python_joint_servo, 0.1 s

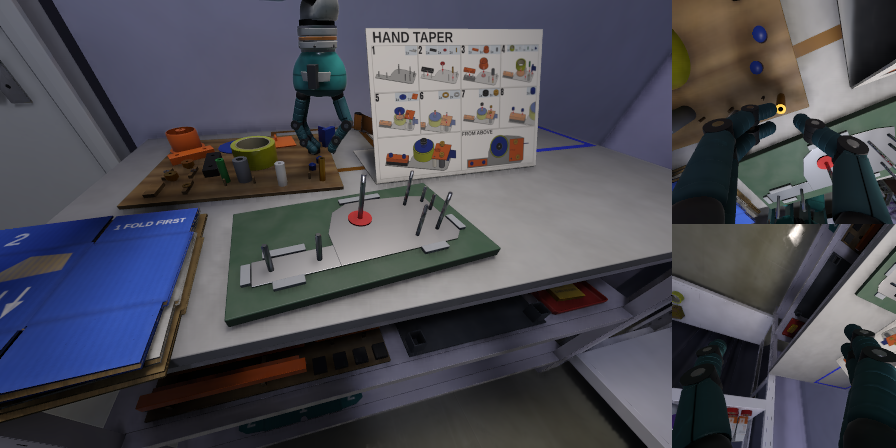R joints 96 86 -66 141 93 -91 8, 344 -250 275, 32 -12 -94, 35 94 0, 126, tips 0 -75 146, 12 74 147, -12 74 147. L joints 72 50 -58 70 -101 89 -42, 560 269 89, 0 -1 -100, 26 -96 1, 20, tips 0 19 145, 12 -18 146, -12 -17 146. Torso joints 486. Base. Head 28 40. Camera 183 40 253, 68 36 -64, 47 -88 0
right.servo_j([1.680, 1.501, -1.154, 2.464, 1.621, -1.587, 0.138])
right.gripper.move(0.126)
right.move_thumb(0.000, -0.075, 0.146)
right.move_index(0.012, 0.074, 0.147)
right.move_middle(-0.012, 0.074, 0.147)
left.servo_j([1.253, 0.871, -1.017, 1.220, -1.759, 1.551, -0.739])
left.gripper.move(0.020)
left.move_thumb(0.000, 0.019, 0.145)
left.move_index(0.012, -0.018, 0.146)
left.move_middle(-0.012, -0.017, 0.146)
torso.move(0.486)
base.move(0.000, 0.000, 0.000)
head.move(0.487, 0.697)

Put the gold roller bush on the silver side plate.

left.servo_j([1.248, 0.865, -1.021, 1.209, -1.763, 1.542, -0.745])
left.move_index(0.012, -0.019, 0.146)
left.move_middle(-0.012, -0.018, 0.146)
head.move(0.487, 0.696)
